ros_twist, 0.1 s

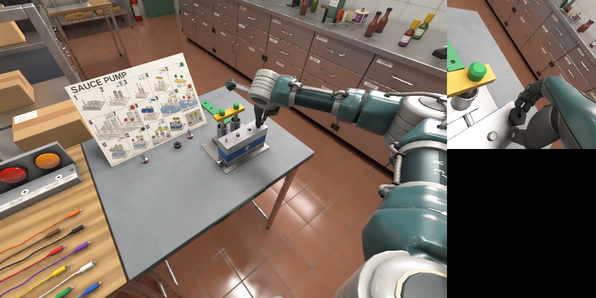R 590 -376 985, -1 1 -100, 68 -74 -1, 31, tips 14 24 124, 24 70 125, 6 69 125, -10 41 57, -22 40 52. Base. Head -23 49. Camera 125 -36 1472, 61 -26 -75, -39 -92 0

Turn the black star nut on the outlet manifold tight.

twist: {linear: {x: 0.000, y: 0.000, z: 0.000}, angular: {x: 0.00, y: -0.02, z: 1.88}}
gripper: {position: 0.032}
thumb: {thumb_x: 0.000, thumb_y: 0.000, thumb_z: 0.000}
index: {index_x: 0.000, index_y: 0.000, index_z: 0.000}
middle: {middle_x: 0.000, middle_y: 0.000, middle_z: 0.000}
ring: {ring_x: 0.001, ring_y: -0.006, ring_z: 0.015}
little: {little_x: -0.001, little_y: 0.000, little_z: 0.009}
cmd_vel: {linear: {x: 0.000, y: 0.000}, angular: {z: 0.00}}
head: {pan: 0.00, tilt: 0.00}
